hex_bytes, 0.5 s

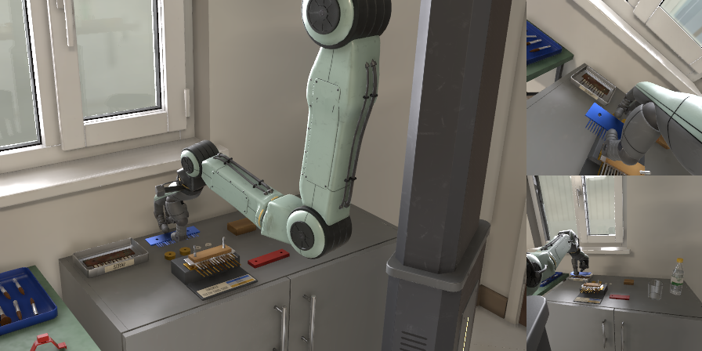R -210 734 1455, 2 100 -3, -57 4 82, 16, tips 23 32 129, 23 79 131, 8 54 76, -14 52 67. Base. Camera 1653, 1 36 93, 100 -2 0

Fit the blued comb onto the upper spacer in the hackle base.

42F6A886A81F7F47FFFF6800800800800800800800800800800800800800800800
